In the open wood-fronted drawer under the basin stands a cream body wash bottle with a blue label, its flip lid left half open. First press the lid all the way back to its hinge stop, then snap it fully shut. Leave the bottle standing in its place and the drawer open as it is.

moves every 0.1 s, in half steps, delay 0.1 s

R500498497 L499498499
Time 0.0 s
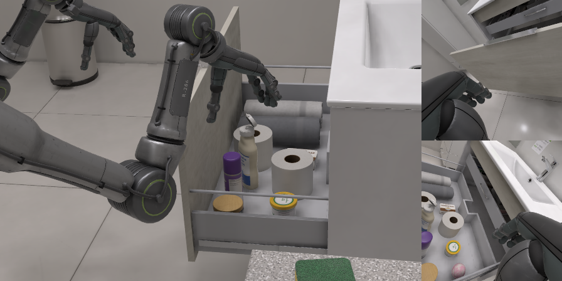C528 R501658590500600500584500554114t518487647i525624648m505625649r485625645l467623622e451670534 L420664687500600500416500446114t518513647i525376648m505376649r485375645l467377622e339671674

Rt508504502i500504499m500501500
Rt544531501i502518492m500511498r500505499l500501500
R499498499t568567484i504534480m500527495r498514495l497505497
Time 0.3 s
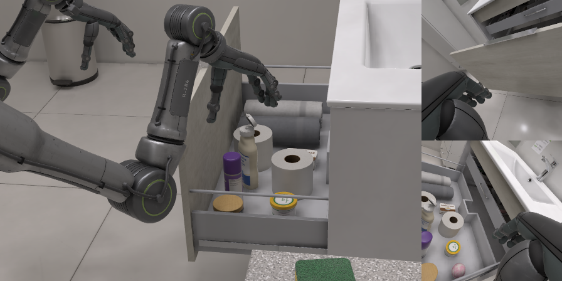C528 R502658590500600500584500554114t520488647i525625648m505625649r485625645l467623622e452670534 L420664687500600500416500446114t518513647i525376648m505376649r485375645l467377622e339671674

Rt557595460i506539472m500540486r496534483l492512492 L500496497
Rt509600445i505527477m501542476r495538476l488519484
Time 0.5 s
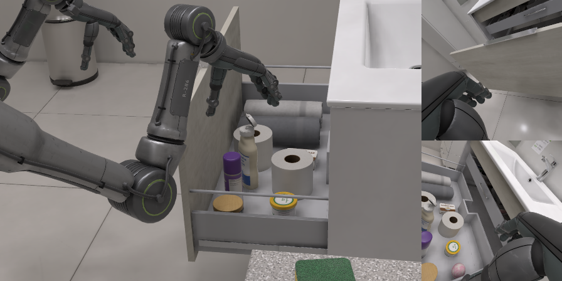C528 R502658590500600500584500554104t565518647i527643640m505639647r485632643l466624622e452670534 L420664687500600500416500446114t518513647i525376648m505376649r485375645l467377622e339671674

Rt478571457m501522485r497522485l489519481
Rt478533480m500511490r498511489l495506493
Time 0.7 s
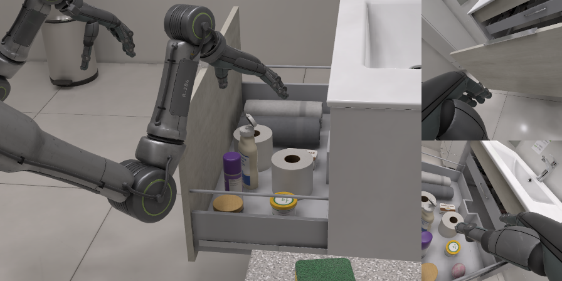C528 R501658590500600500584500554061t593588610i531665622m505669634r481659628l459635614e451670534 L420664687500600500416500446114t518513647i525376648m505376649r485375645l467377622e339671674

Rt489509496m500502498r499506493l498502497
Rt493497507i501492507m500473517r500491508l500497503
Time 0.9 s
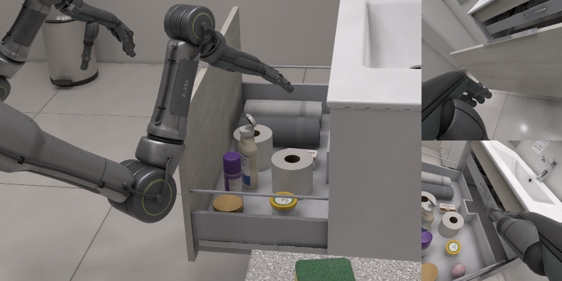C528 R501658590500600500584500554035t572620590i532668619m505677627r480667621l453644604e451670534 L420664687500600500416500446114t518513647i525376648m505376649r485375645l467377622e339671674

Rt491486516i503481516m500405519r504430526l503471518
Rt481479519i503475517m501376472r508382494l514420511
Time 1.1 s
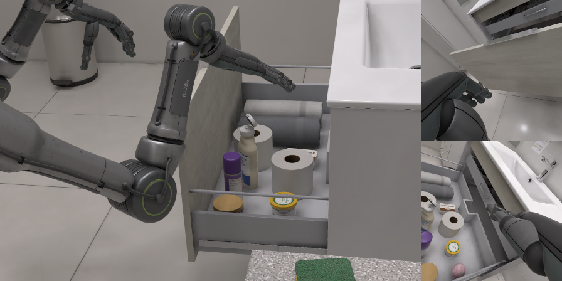C528 R501658590500600500584500554034t571621591i532667620m505677627r479670618l453643605e451670534 L420664687500600500416500446114t518513647i525376648m505376649r485375645l467377622e339671674

Rt471481514i502479512m501411430r508398441l520407468
Rt473490506m501468437r505452429l513440441
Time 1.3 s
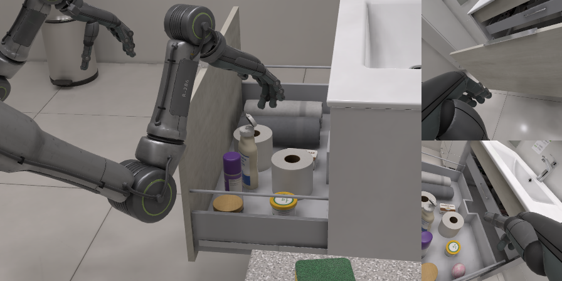C528 R501658590500600500584500554000t567604607i534647637m505579640r483592642l460604625e451670534 L420664687500600500416500446114t518513647i525376648m505376649r485375645l467377622e339671674

Ri500491504
Rt492492495m500501493l503500486
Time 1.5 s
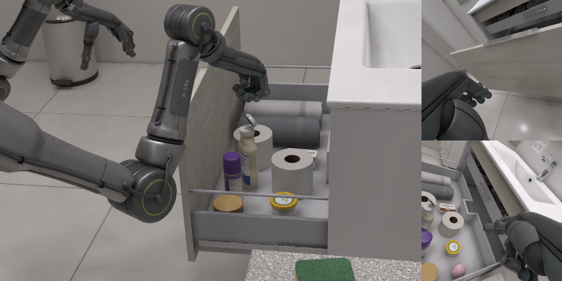C528 R501658590500600500584500554000t547602618i535636642m506547583r489543582l472543583e451670534 L420664687500600500416500446114t518513647i525376648m505376649r485375645l467377622e339671674

Rt502493498r500501497l501501496
R499502499t500497499 L499502499
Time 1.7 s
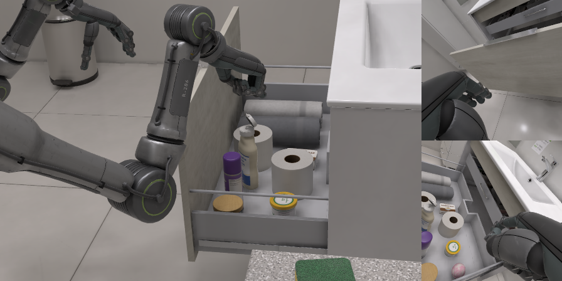C528 R501658590500600500584500554000t539597613i535632644m506547577r488544571l474543567e451670534 L420664687500600500416500446114t518513647i525376648m505376649r485375645l467377622e339671674

R500514497t500497499e501516499 L499514499e503518497
R500532497e501534499 L499530499e503536497
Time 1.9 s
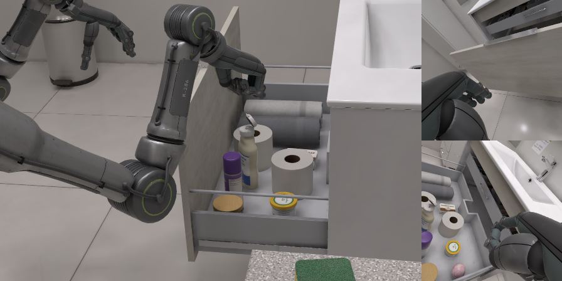C528 R501658590500600500584500554000t539595612i535631644m506548576r488545570l474544566e451670534 L420664687500600500416500446114t518513647i525376648m505376649r485375645l467377622e339671674

R500550497t500499501e500550497 L500548497e502552496
R499560499e495558497 L500560497e501560492
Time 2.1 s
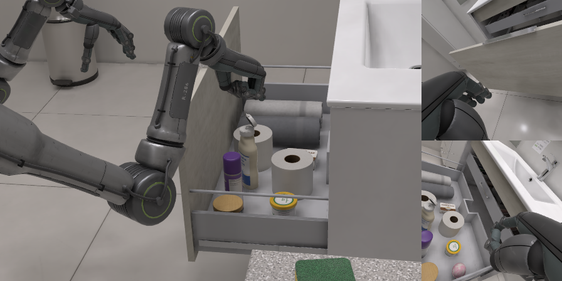C528 R501660590500600500584500554000t539593612i535631644m506548576r488545570l474544565e451673534 L420666687500600500416500446114t518513647i525376648m505376649r485375645l467377622e339673674

R499560499e493558498 L500560497e499562490
R499554499e496554498 L499554499e500556494
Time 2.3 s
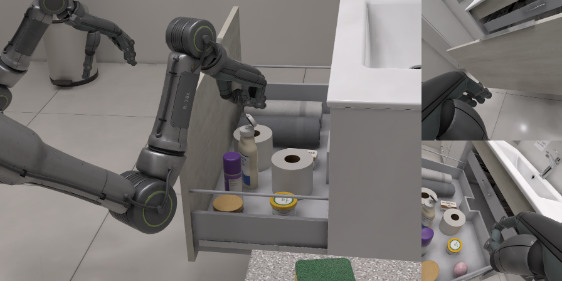C528 R502666590500600500584500554000t539593613i535631644m506548576r488545570l474544565e451678533 L420672687500600500416500446114t518513647i525376648m505376649r485375645l467377622e339678674

R500548497e501550499 L499546499e503552497
R500548497e501550499 L499546499e503550500
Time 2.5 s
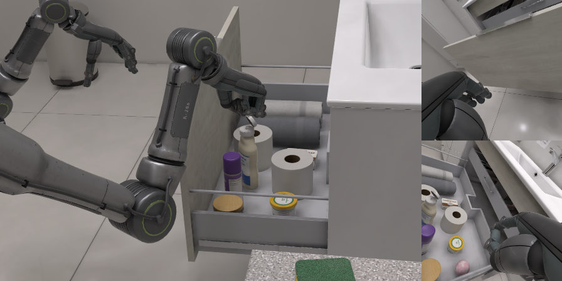C528 R501671590500600500584500554000t539593613i535631644m506548576r488545570l474544565e450683533 L420677687500600500416500446114t518513647i525376648m505376649r485375645l467377622e338683673

R500548497e501550499 L499546499e504552499
R499548499e501550499 L499546499e504550499
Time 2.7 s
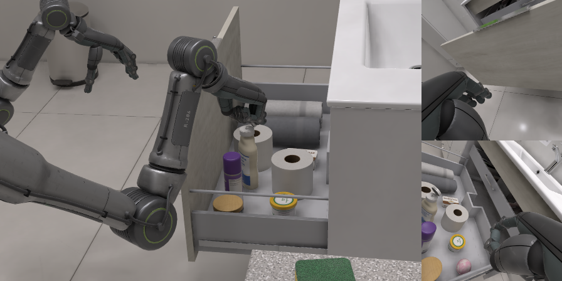C528 R501674590500600500584500554000t539593613i535631644m506548576r488545570l474544565e450687533 L420680687500600500416500446114t518513647i525376648m505376649r485375645l467377622e338687673

R499544499e503548500 L500544497e504550499
R499536499e507544502 L500536497e507544505
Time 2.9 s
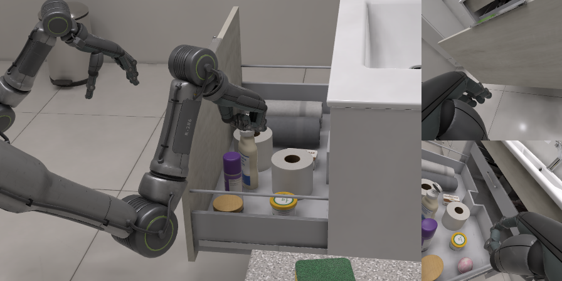C528 R502680590500600500584500554000t539593613i535631644m506548576r488545570l474544565e450691533 L420686687500600500416500446114t518513647i525376648m505376649r485375645l467377622e338692673

R500522497e508530501 L500522497e507530505
hold
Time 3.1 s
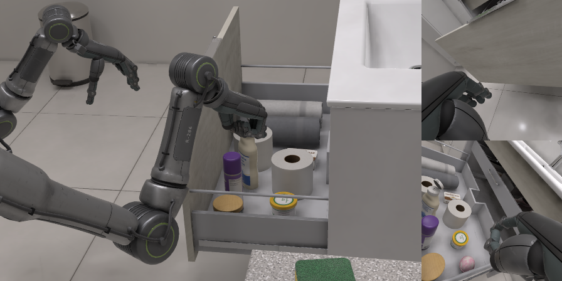C528 R501683590500600500584500554000t539593613i535631644m506548576r488545570l474544565e451695534 L420690687500600500416500446114t518513647i525376648m505376649r485375645l467377622e339696674

hold
L499498499
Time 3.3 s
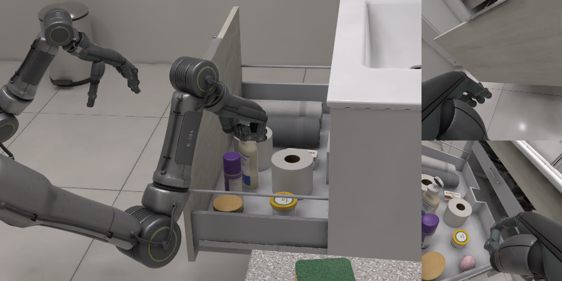C528 R502685590500600500584500554000t539593613i535631644m506548576r488545570l474544565e452697534 L420691687500600500416500446114t518513647i525376648m505376649r485375645l467377622e339698674

R499500499
hold
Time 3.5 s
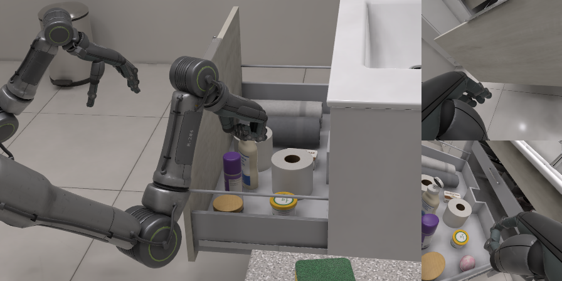C528 R502684590500600500584500554000t539593613i535631644m506548576r488545570l474544565e452697534 L420691687500600500416500446114t518513647i525376648m505376649r485375645l467377622e339697674

hold
R501502513501500501500
R502504536501500507500
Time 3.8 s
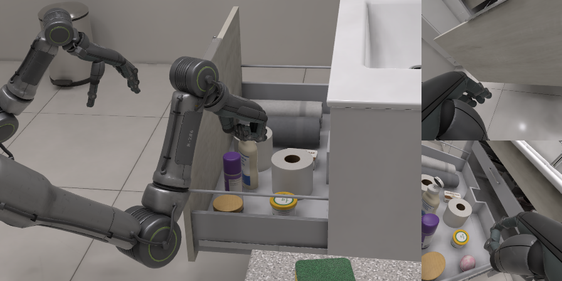C528 R502685590500600500584500554000t539593613i535631644m506548576r488545570l474544565e451697534 L420691687500600500416500446114t518513647i525376648m505376649r485375645l467377622e339697674

R506508567501500513500
R508508594499500517500
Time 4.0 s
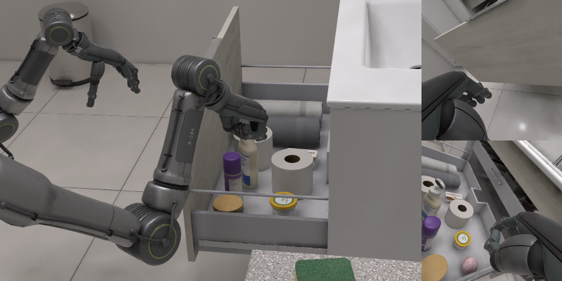C528 R502685594497600500584502554000t539593613i535631644m506548576r488545570l474544565e451696535 L420691687500600500416500446114t518513647i525376648m505376649r485375645l467377622e339697674

R506508612497500521500
R504504622497500524500
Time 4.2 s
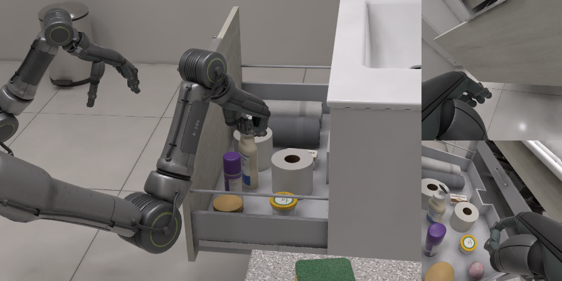C528 R502686602492600499584507554000t539593613i535631644m506548576r488545570l474544565e452693539 L420691687500600500416500446114t518513647i525376648m505376649r485375645l467377622e339698674

R498500622496502525500
R495496622497502527500
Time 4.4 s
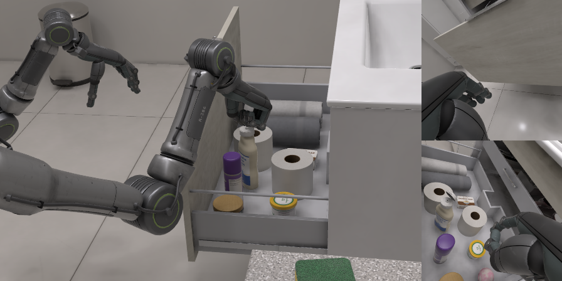C528 R503687613484599497583515554000t539593613i535631644m506548576r488545570l474544565e453687546 L420691687500600500416500446114t518513647i525376648m505376649r485375645l467377622e339698674

R490496613496504525500
R489496603496504522500
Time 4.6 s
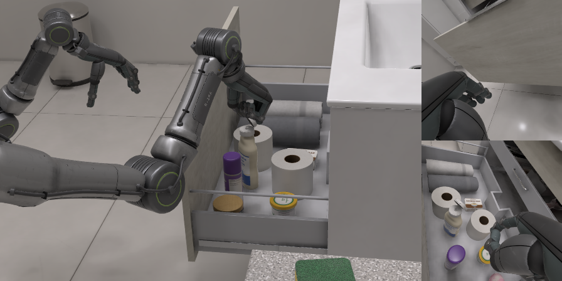C528 R502687624475597496582523553000t539593613i535631644m506548576r488545570l474544565e455678552 L420691687500600500416500446114t518513647i525376648m505376649r485375645l467377622e339698674

R487496594496504520500
R485496585497504518500
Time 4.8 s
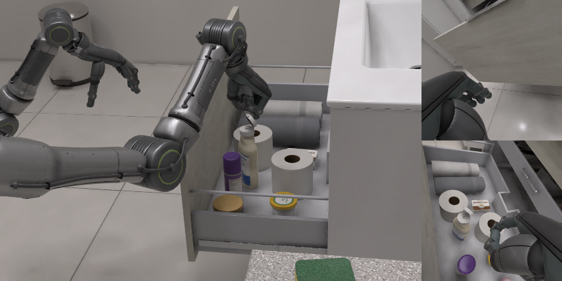C528 R501687632469595494580530551000t539593613i535631644m506548576r488545570l474544565e456670558 L420691687500600500416500446114t518513647i525376648m505376649r485375645l467377622e339698674

R482498577498504515500
R484498560498502513500
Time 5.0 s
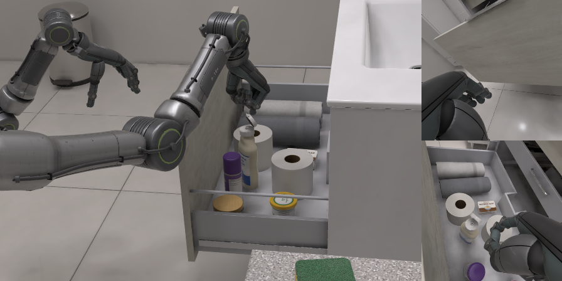C528 R499686640463593493579536550000t539593613i535631644m506548576r488545570l474544565e456661562 L420691687500600500416500446114t518513647i525376648m505376649r485375645l467377622e339698674

R486498544499502508500
R490498525501502504500
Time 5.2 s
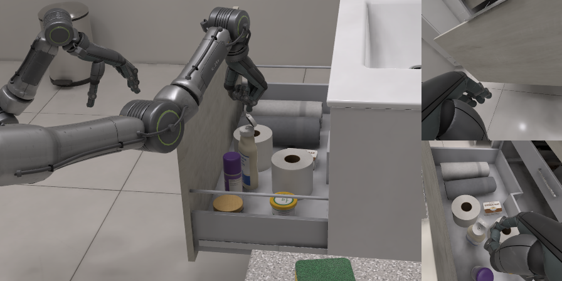C528 R498686645459591491578540549000t539593613i535631644m506548576r488545570l474544565e456653566 L420691687500600500416500446114t518513647i525376648m505376649r485375645l467377622e339698674

hold
R499498501
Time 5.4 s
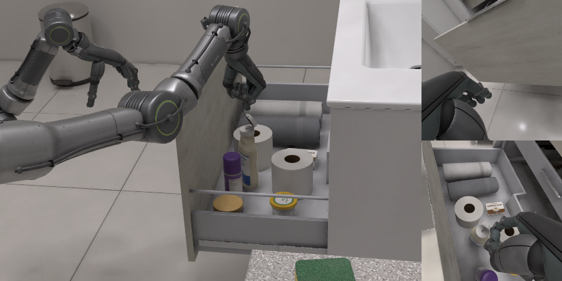C528 R497686648458590492577541549000t539593613i535631644m506548576r488545570l474544565e456649568 L420691687500600500416500446114t518513647i525376648m505376649r485375645l467377622e339698674

hold
hold
R496502498507490505500
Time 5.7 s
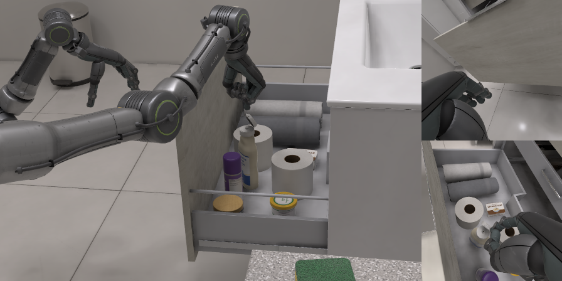C528 R497686648458590492578540549000t539593613i535631644m506548576r488545570l474544565e455649568 L420691687500600500416500446114t518513647i525376648m505376649r485375645l467377622e339698674

R493506498512480508500
R495518497516472510500
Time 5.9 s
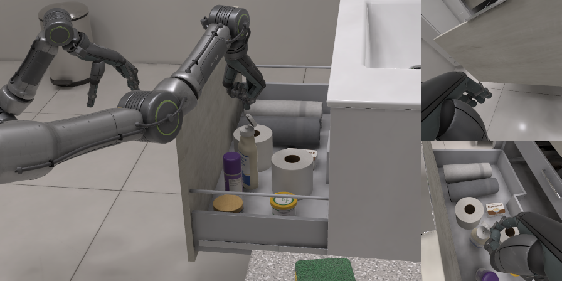C528 R497686648458590493577540550000t539593613i535631644m506548576r488545570l474544565e456649568 L420691687500600500416500446114t518513647i525376648m505376649r485375645l467377622e339698674

R496528498518472508500
R497540497512480505500
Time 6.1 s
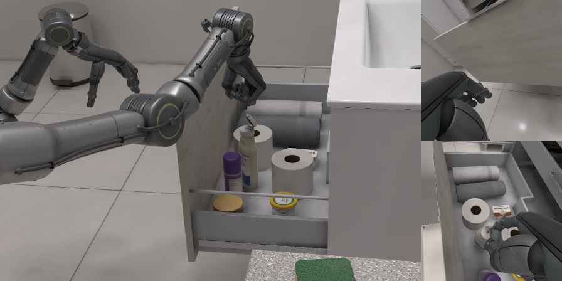C528 R496688648456589493571540558000t539593613i535631644m506548576r488545570l474544565e457651567 L420691687500600500416500446114t518513647i525376648m505376649r485375645l467377622e339698674

R495546497
R495542497
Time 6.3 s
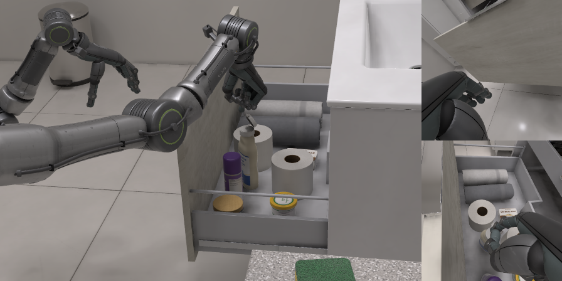C528 R496691648454589494566538565000t539593613i535631644m506548576r488545570l474544565e457653565 L420691687500600500416500446114t518513647i525376648m505376649r485375645l467377622e339698674

R496534498
R500520497
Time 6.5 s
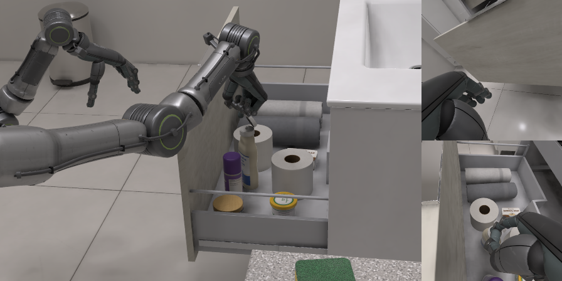C528 R495695648454589494565538566000t539593613i535631644m506548576r488545570l474544565e457655565 L420691687500600500416500446114t518513647i525376648m505376649r485375645l467377622e339698674

R504508499
R508496501
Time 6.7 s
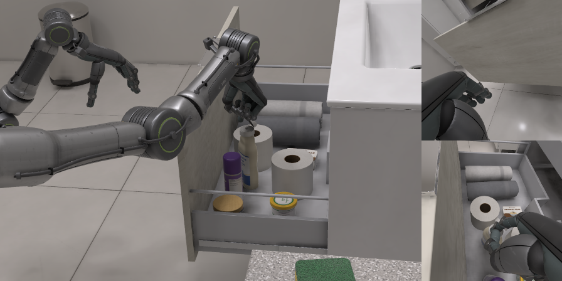C528 R495698648454589494565538566000t539593613i535631644m506548576r488545570l474544565e457656564 L420691687500600500416500446114t518513647i525376648m505376649r485375645l467377622e339698674

R511490501
R515488502503502500500
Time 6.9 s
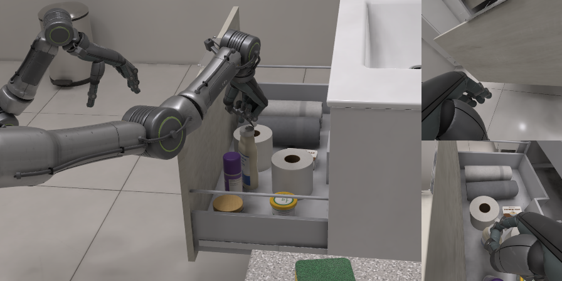C528 R496698649454589494565538566000t539593613i535631644m506548576r488545570l474544565e457655565 L420691687500600500416500446114t518513647i525376648m505376649r485375645l467377622e339698674

R518490503506504500500
R521492506511506501500
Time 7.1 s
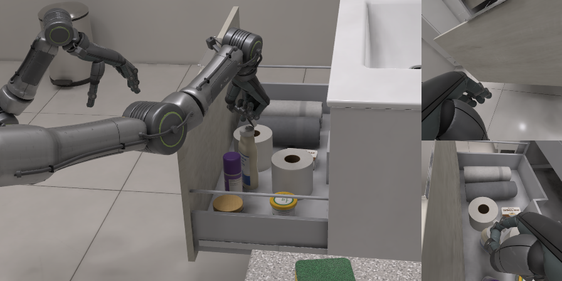C528 R497697649454589494565538566000t539593613i535631644m506548576r488545570l474544565e458653565 L420691687500600500416500446114t518513647i525376648m505376649r485375645l467377622e339698674

R522496504516506500500
R522500504517508498500
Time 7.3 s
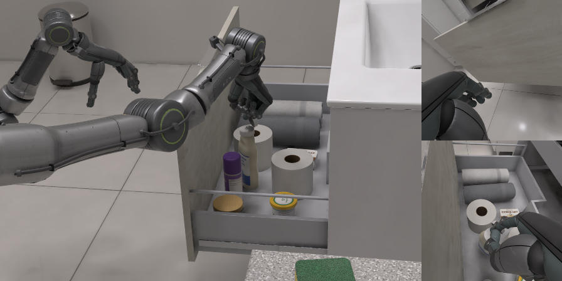C528 R499697650454589497566537566000t539593613i535631644m506548576r488545570l474544565e458652565 L420691687500600500416500446114t518513647i525376648m505376649r485375645l467377622e339698674

R522506504517508498500
R520510504516508500500
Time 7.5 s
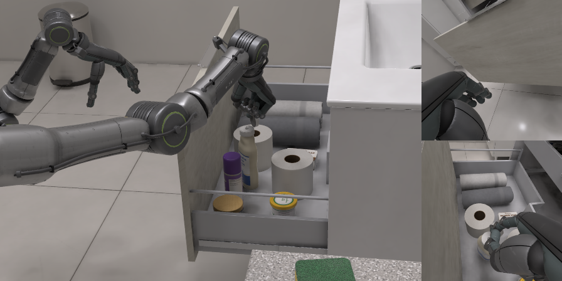C528 R502697651454589502567533566000t539593613i535631644m506548576r488545570l474544565e459653563 L420691687500600500416500446114t518513647i525376648m505376649r485375645l467377622e339698674

R517514504514508501500
R514514504513506499500
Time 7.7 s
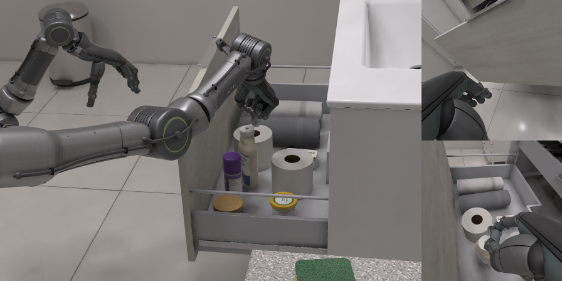C528 R503698652454589508569530566000t539593613i535631644m506548576r488545570l474544565e460655562 L420691687500600500416500446114t518513647i525376648m505376649r485375645l467377622e339698674

R514516504513506499500
R511516504510506499500
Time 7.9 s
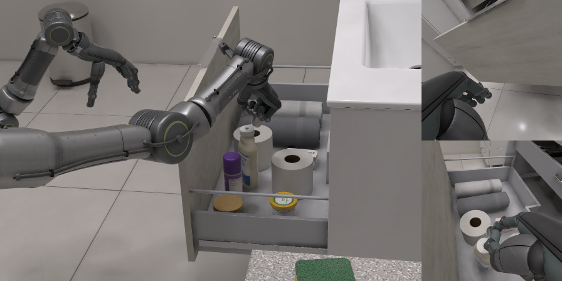C528 R505699652454588512570527566000t539593613i535631644m506548576r488545570l474544565e460657561 L420691687500600500416500446114t518513647i525376648m505376649r485375645l467377622e339698674

R508514501508504501500
R506512500506504500500
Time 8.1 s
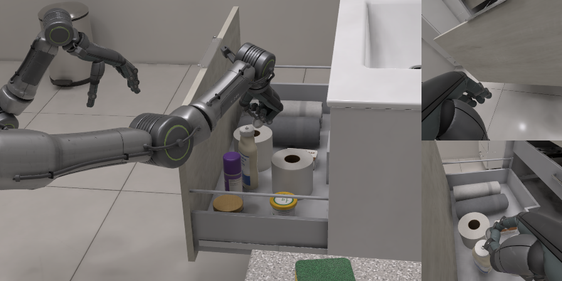C528 R506701653455588516571525565000t539593613i535631644m506548576r488545570l474544565e460658560 L420691687500600500416500446114t518513647i525376648m505376649r485375645l467377622e339698674

R504510499506502500500
R503506497
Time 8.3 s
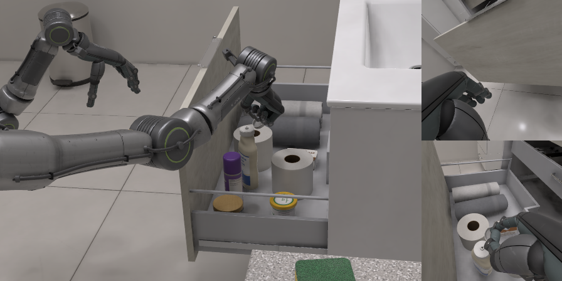C528 R507702653455587517572524565000t539593613i535631644m506548576r488545570l474544565e460659559 L420691687500600500416500446114t518513647i525376648m505376649r485375645l467377622e339698674

hold
Ri499500500
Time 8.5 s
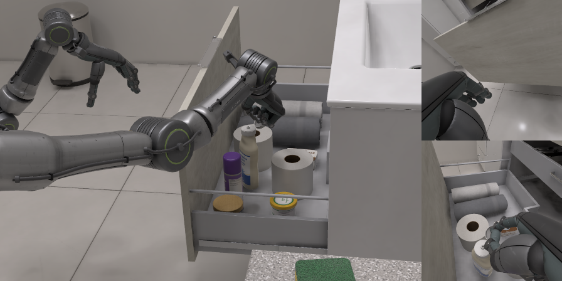C528 R507703654455587519572523565000t539593613i535631644m506548576r488545570l474544565e460660559 L420691687500600500416500446114t518513647i525376648m505376649r485375645l467377622e339698674

hold
hold
hold
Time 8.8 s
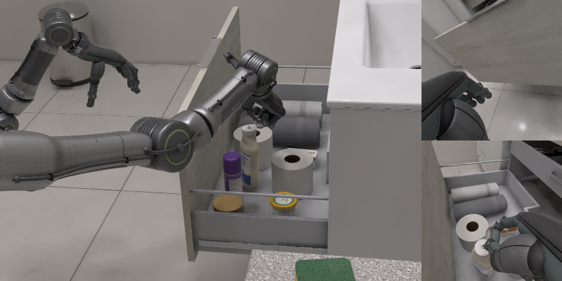C528 R508703654455587519572523565000t539593613i534631644m506548576r488545570l474544565e460660559 L420691687500600500416500446114t518513647i525376648m505376649r485375645l467377622e339698674

hold
R496496496
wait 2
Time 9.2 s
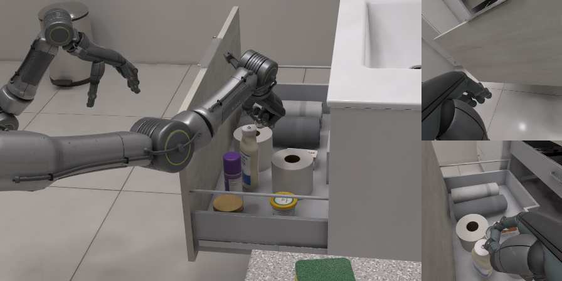C528 R507703653455587519572523565000t539593613i534631644m506548576r488545570l474544565e460660559 L420691687500600500416500446114t518513647i525376648m505376649r485375645l467377622e339698674

hold
R500488497501502499500
